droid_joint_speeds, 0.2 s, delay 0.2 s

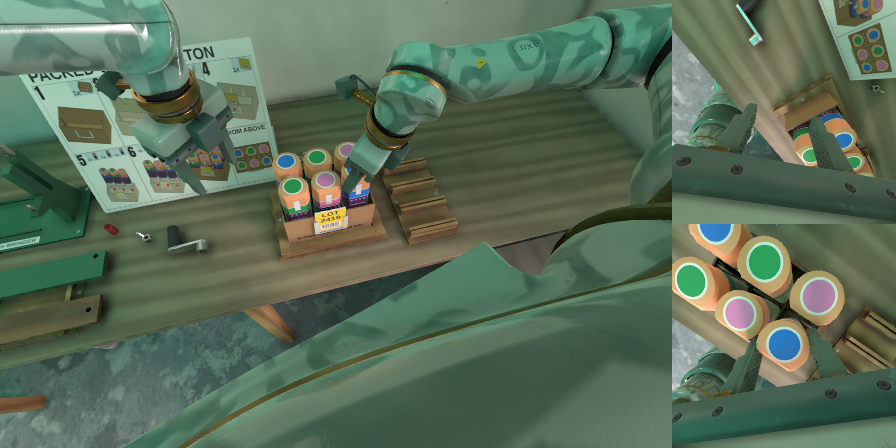R joints 83 65 -93 133 -137 82 16, 387 -222 168, 24 17 -96, 53 -85 -2, 53. L joints 112 8 -112 88 132 -85 129, 462 -1 227, 0 0 -100, 51 -86 0, 61. Torso joints 365. Base. Camera 114 -31 584, 42 -23 -88, -48 -88 0

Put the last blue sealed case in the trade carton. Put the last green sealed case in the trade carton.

[0.00, 0.00, 0.00, 0.00, 0.00, 0.00, 0.00, 0.55, 0.00, 0.00, 0.00, 0.00, 0.00, 0.00, 0.00, 0.44, 0.000, 0.000, 0.000, 0.00]
